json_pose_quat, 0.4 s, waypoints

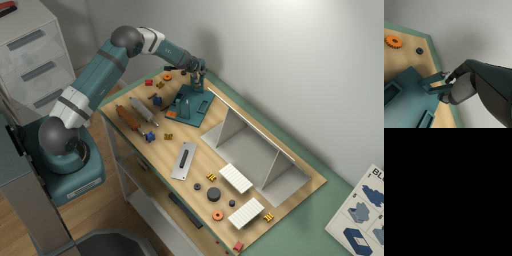R 703 221 101, 12 -17 -98, 82 57 0, 18, tips 15 24 125, 16 70 125, 6 43 74. Base. Camera -35 -896 1467, 32 53 -78, 84 -55 -2
{"arm": {"position": [0.703, 0.221, 0.101], "rotation": [0.095, 0.463, 0.880, -0.049], "gripper": 0.018, "thumb": [0.015, 0.024, 0.125], "index": [0.016, 0.070, 0.125], "middle": [0.006, 0.043, 0.074]}, "base": [0.000, 0.000, 0.000]}

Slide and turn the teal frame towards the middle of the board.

{"arm": {"position": [0.702, 0.221, 0.101], "gripper": 0.009, "thumb": [0.015, 0.030, 0.124], "index": [0.015, 0.064, 0.125], "middle": [0.006, 0.043, 0.075]}}
